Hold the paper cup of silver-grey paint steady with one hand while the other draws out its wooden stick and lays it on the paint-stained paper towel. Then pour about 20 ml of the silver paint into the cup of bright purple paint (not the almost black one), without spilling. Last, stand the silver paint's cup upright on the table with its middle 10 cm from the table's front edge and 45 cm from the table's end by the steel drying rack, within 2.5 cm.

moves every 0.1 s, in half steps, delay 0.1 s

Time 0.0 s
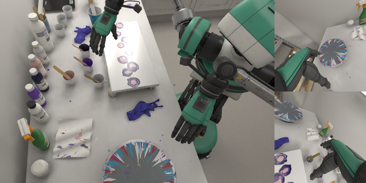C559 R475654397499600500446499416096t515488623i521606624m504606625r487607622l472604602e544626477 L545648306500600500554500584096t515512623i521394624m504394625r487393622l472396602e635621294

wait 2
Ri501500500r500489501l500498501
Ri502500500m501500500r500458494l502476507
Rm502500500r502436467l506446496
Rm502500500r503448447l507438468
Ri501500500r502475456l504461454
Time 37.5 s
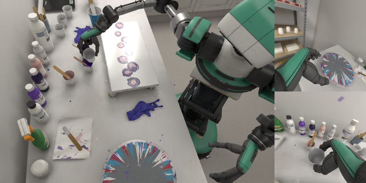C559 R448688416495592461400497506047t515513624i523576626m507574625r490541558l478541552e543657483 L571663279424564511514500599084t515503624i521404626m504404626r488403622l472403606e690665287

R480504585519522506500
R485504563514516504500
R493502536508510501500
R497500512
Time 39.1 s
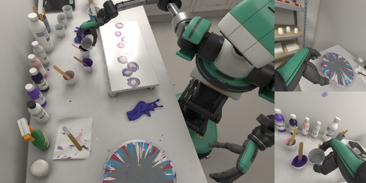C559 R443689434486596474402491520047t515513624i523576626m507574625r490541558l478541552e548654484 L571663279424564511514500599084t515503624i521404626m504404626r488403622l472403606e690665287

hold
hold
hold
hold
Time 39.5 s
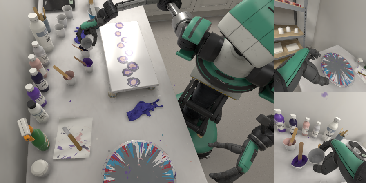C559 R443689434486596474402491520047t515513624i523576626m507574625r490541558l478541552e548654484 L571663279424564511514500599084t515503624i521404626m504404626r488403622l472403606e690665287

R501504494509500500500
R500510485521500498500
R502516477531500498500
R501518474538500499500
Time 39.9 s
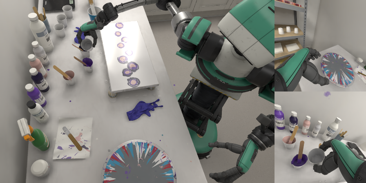C559 R443690432487598483402490519047t515513624i523576626m507574625r490541558l478541552e546652484 L571663279424564511514500599084t515503624i521404626m504404626r488403622l472403606e690665287

R501518474540500498500
R501514474541500496500
R502510477541500496500
R500504480540500498500e450492474
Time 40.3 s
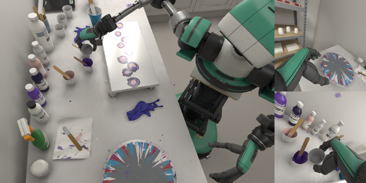C559 R443694428488599511402487516047t515513624i523576626m507574625r490541558l478541552e536647480 L571663279424564511514500599084t515503624i521404626m504404626r488403622l472403606e690665287

R500502485536500498500e455498474
R500498489531500498500
R500498491527500499500
R499498493525500498500
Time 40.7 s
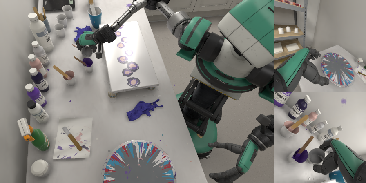C559 R444694426489593535402484512047t515513624i523576626m507574625r490541558l478541552e527646474 L571663279424564511514500599084t515503624i521404626m504404626r488403622l472403606e690665287

R499498493523498497500
R501498492522498499500t499507500i501497500r500501500
R501498492518500499500
R501498494516500498500
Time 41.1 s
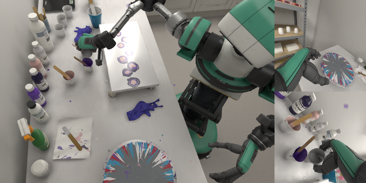C559 R444694425490587549402483509047t515513625i524577626m507574625r490542558l478541552e522646470 L571663279424564511514500599084t515503624i521404626m504404626r488403622l472403606e690665287

R498498495515500500500
R500498496515500500500
R500498496512500499500
R500498496512500499500t501506499i499496499m499497499
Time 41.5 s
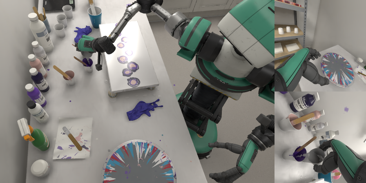C559 R443693424490581558402483507047t514513625i525577626m507574625r490542558l478541552e518646467 L571663279424564511514500599084t515503624i521404626m504404626r488403622l472403606e690665287

R500500496509500500500
R500500496509500500500
R501498498506500501500
R501498498506500501500
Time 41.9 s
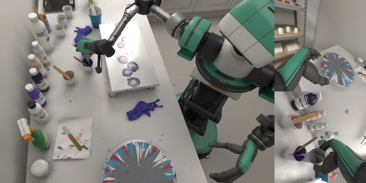C559 R443693423491577563402483507047t515513624i524576625m506573625r490542558l478541552e516647464 L571663279424564511514500599084t515503624i521404626m504404626r488403622l472403606e690665287

R501500498504500500500
R500500500504500500500
hold
R500498500
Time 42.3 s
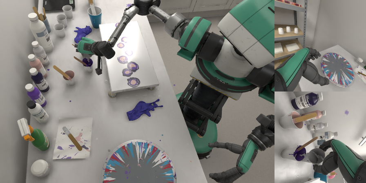C559 R443693423491575565402483506047t515513624i524576625m506573625r490542558l478541552e515647463 L571663279424564511514500599084t515503624i521404626m504404626r488403622l472403606e690665287

hold
hold
hold
hold
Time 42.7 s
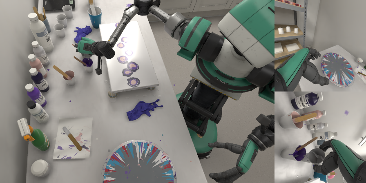C559 R443693423491575566402483506047t515513624i524576625m506573625r490542558l478541552e515647463 L571663279424564511514500599084t515503624i521404626m504404626r488403622l472403606e690665287

hold
hold
hold
hold
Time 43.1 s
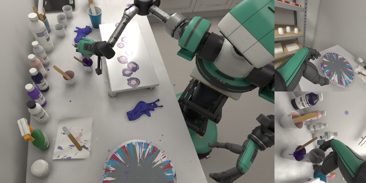C559 R443693423491575565402483506047t515513624i524576625m506573625r490542558l478541552e515647463 L571663279424564511514500599084t515503624i521404626m504404626r488403622l472403606e690665287

hold
hold
hold
hold
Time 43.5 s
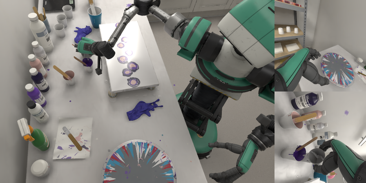C559 R443693423491575565402483506047t515513624i524576625m506573625r490542558l478541552e515647463 L571663279424564511514500599084t515503624i521404626m504404626r488403622l472403606e690665287

hold
hold
hold
hold
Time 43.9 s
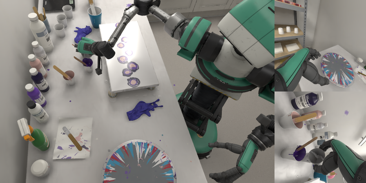C559 R443693423491575565402483506047t515513624i524576625m506573625r490542558l478541552e515647463 L571663279424564511514500599084t515503624i521404626m504404626r488403622l472403606e690665287

hold
hold
hold
hold
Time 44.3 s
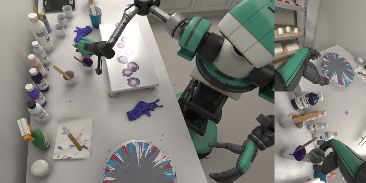C559 R443693423491575565402483506047t515513624i524576625m506573625r490542558l478541552e515647463 L571663279424564511514500599084t515503624i521404626m504404626r488403622l472403606e690665287

hold
hold
hold
hold
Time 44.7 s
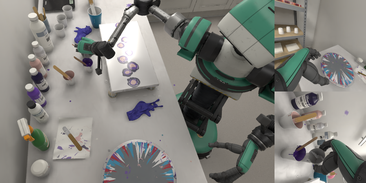C559 R443693423491575565402483506047t515513624i524576625m506573625r490542558l478541552e515647463 L571663279424564511514500599084t515503624i521404626m504404626r488403622l472403606e690665287

R500500504489500500500t502506499i499497499m501497499
R502500510476500500500
R502500516462500501500
R503502519455500504500
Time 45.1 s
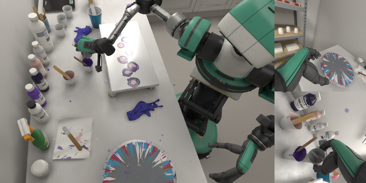C559 R443693424491582557402483508047t516513624i524576625m507573625r490542558l478541552e517646466 L571663279424564511514500599084t515503624i521404626m504404626r488403622l472403606e690665287

R503502519450500504500t499507500e559500545
R504500517450500504500e561510544
R502498516449500502500
R502498516449502502500
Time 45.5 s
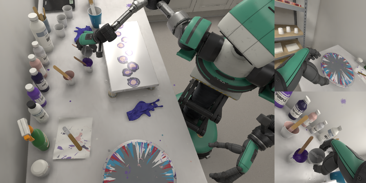C559 R444694426488596526402485513047t515513624i524576625m507573625r490542558l478541552e528646475 L571663279424564511514500599084t515503624i521404626m504404626r488403622l472403606e690665287

R501492513448502503500
R501486512450500504500
R504480506451498502500
R511478494452492499500
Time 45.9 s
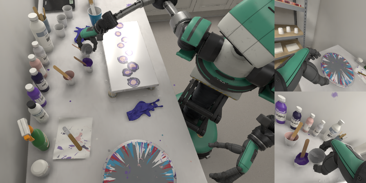C559 R444692428487599491402489518047t515513624i524576625m507573625r490542558l478541552e540649481 L571663279424564511514500599084t515503624i521404626m504404626r488403622l472403606e690665287

R531474465460480496500e537530514
R551470439468468493500e526528509
R567470418478460490500e512520503
R571470409485456489500e496514498
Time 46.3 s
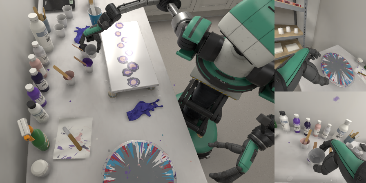C559 R452687418495593464400496504047t515513624i524576625m507573625r490542558l478541552e547655484 L571663279424564511514500599084t515503624i521404626m504404626r488403622l472403606e690665287

R572472405488452488500e486514496
R572472405488452488500e475514491
R574474406490452489500e468514488
R575474404490452489500e459512484
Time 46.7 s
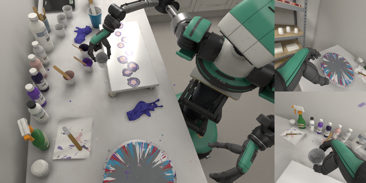C559 R467681399515589458404502472047t515513624i524576625m507573625r490542558l478541552e545657484 L571663279424564511514500599084t515503624i521404626m504404626r488403622l472403606e690665287

R573474403488452488500e453508482
R573474403488452488500e445504476
R572474405490452489500e440500472
R572474405490454489500e435500465
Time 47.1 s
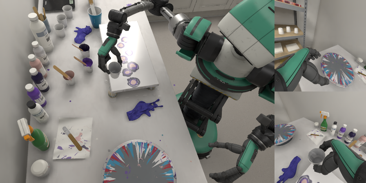C559 R483676380535584459419506442047t515513624i524576625m507573625r490542558l478541552e536659480 L571663279424564511514500599084t515503624i521404626m504404626r488403622l472403606e690665287

R571474402488454488500e430496456
R573474403488454488500e430492452
R576486407490456489500e433490449
R581496411489460491500e442490448
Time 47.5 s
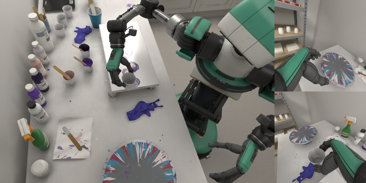C559 R499670361554578468443506418047t515513624i524576625m507573625r490542558l478541552e523658471 L571663279424564511514500599084t515503624i521404626m504404626r488403622l472403606e690665287

R587520421491468492500
R593544434492474492500
R593556443493480495500
R592564449495484496500
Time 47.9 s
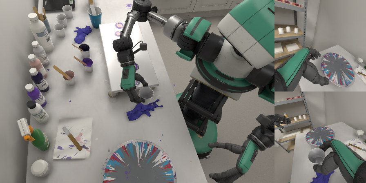C559 R518675346564573477463504407047t515513624i524576625m507573625r490542558l478541552e513656462 L571663279424564511514500599084t515503624i521404626m504404626r488403622l472403606e689666287

R592568449495486496500
R592570449495486496500
R589570452497486497500
R583568456496486498500
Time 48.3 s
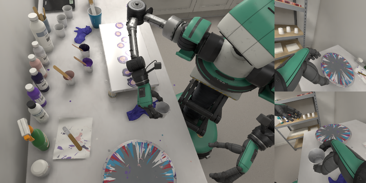C559 R537689335569571483474502404046t515513624i524576625m507573625r490542558l478541552e507655454 L571663279424564511514500599084t515503624i521404626m504404626r488403622l472403606e689665287

R568566464496490498500
R551564474496494498500
R531560485498496499500
R514554493e490504478
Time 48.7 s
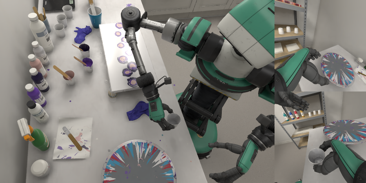C559 R550702329571569487481500402046t515513624i524576625m507573625r490542558l478541552e500657442 L571663279424564511514500599084t515503624i521404626m504404626r488403622l472403606e689666287

R503546497e494500484
R500540500
R501534503
R499526502
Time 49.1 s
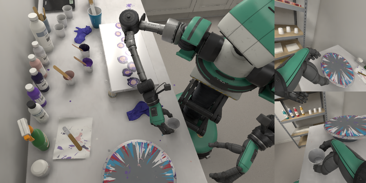C559 R551711328571569487481500402046t515513624i524576625m507573625r490542558l478541552e499658438 L571663279424564511514500599084t515503624i521404626m504404626r488403622l472403606e690665287

R500514500
hold
hold
hold
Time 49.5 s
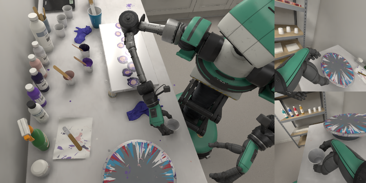C559 R551714328571569487481500402046t515513624i524576625m507573625r490542558l478541552e499658437 L571663279424564511514500599084t515503624i521404626m504404626r488403622l472403606e690665287

hold
hold
hold
hold
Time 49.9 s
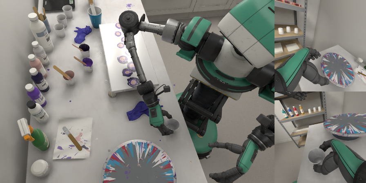C559 R551714328571569487481500402046t515513624i524576625m507573625r490542558l478541552e499658437 L571663279424564511514500599084t515503624i521404626m504404626r488403622l472403606e690665287

hold
Rt500504500i500498500m500499500
Rt500501500i500499500
Rt500499500i500501500m500501500
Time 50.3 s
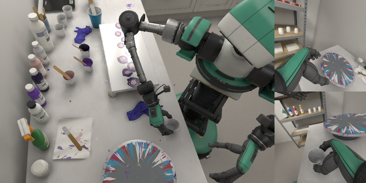C559 R551714328571569487481500402047t515513624i524576625m507573625r490542558l478541552e499658437 L571663279424564511514500599084t515503624i521404626m504404626r488403622l472403606e690665287

Rt500499500i500502500m500502500
Rt500498500i500503500m500503500
Rt500497500i500503500m500503500
Rt500493500i500507500m500510500r500500502l500500502
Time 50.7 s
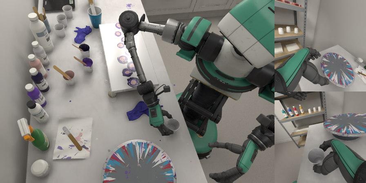C559 R551714328571569487481500402051t515511624i524579625m507576625r490542558l478541552e499658437 L571663279424564511514500599084t515503624i521404626m504404626r488403622l472403606e690665287

Rt500489500i500512500m500515500r500499505l501498503
Ri500512500m500515500r500500504l501498503
Rt500495500r500501503l501499503
Rr500500502l500499502
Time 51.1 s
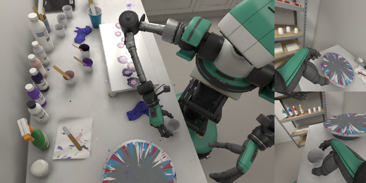C559 R551714328571569487481500402076t515501624i524591625m507591625r490542562l479539556e499658437 L571663279424564511514500599084t515503624i521404626m504404626r488403622l472403606e690665287

Rr500500502l500500502
R499494502l500500502
R497478503r500499501
R493460501r500499501l500500502
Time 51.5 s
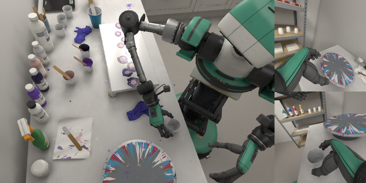C559 R551713328571569487481500402078t515500624i524593625m507593625r490542564l479539558e499658437 L571663279424564511514500599084t515503624i521404626m504404626r488403622l472403606e690665287

R490444502
R487432501r500499501
R484422502
R483414504
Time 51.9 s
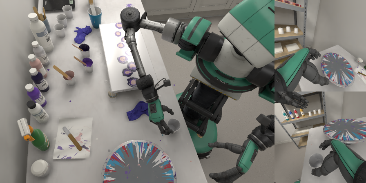C559 R548701329571570487481500402078t515500624i524593625m507593625r490540565l478539560e500656440 L571663279424564511514500599084t515503624i521404626m504404626r488403622l472403606e690665287

R483404504
R481404503
R484418502
R488442501
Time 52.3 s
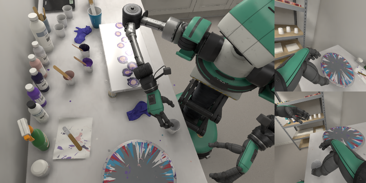C559 R545682329570570487481500402078t515500624i524593625m507593625r490540566l478539560e501654443 L571663279424564511514500599084t515503624i521404626m504404626r488403622l472403606e690665287

R495470502
hold
hold
hold
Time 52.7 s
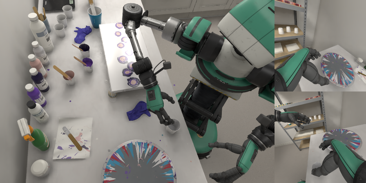C559 R544677330571570487481500402078t515500624i524593625m507593625r490540566l478539560e501653444 L571663279424564511514500599084t515503624i521404626m504404626r488403622l472403606e690665287

hold
hold
hold
hold
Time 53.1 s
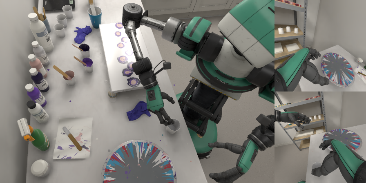C559 R544677330571569487481500402078t515500624i524593625m507593625r490540566l478539560e501653444 L571663279424564511514500599084t515503624i521404626m504404626r488403622l472403606e690665287

hold
hold
hold
hold
